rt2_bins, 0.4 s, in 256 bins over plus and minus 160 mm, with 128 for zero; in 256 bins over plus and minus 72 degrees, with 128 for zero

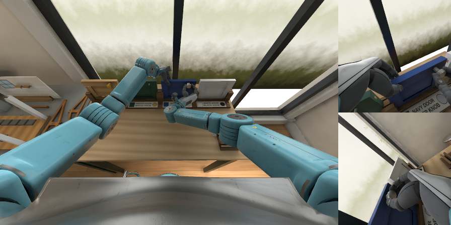R 614 -117 163, 100 1 0, 1 -99 -15, 19, tips 15 30 124, 24 63 125, 6 64 125. L 648 4 172, 0 -42 -91, -100 -1 0, 13, tips 16 -32 124, 24 -60 125, 7 -60 125. Base. Head 0 56. Camera 114 0 631, 56 0 -83, 0 -100 0

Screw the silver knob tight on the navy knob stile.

0 129 128 128 198 128 128 245 128 130 128 128 127 128 128 129 128 128 128 128 128 128 128 255 128 128 128 128 128 128 128 128 128 128 128 128 128 128
